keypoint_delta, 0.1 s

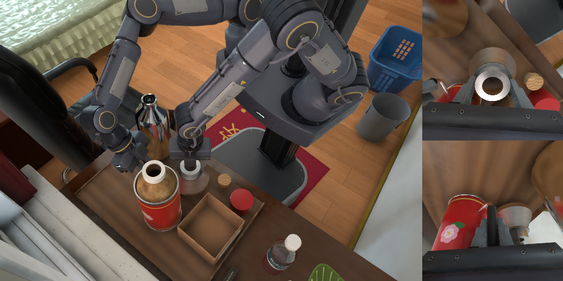R -136 778 420, 50 85 -17, 32 0 95, 17. L -24 786 445, 0 100 0, 100 0 4, 60. Base. Camera 889, 4 82 57, 100 -5 0

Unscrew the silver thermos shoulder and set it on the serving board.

R500500500503500510497500491 L500516500488500500513500501 B500500500
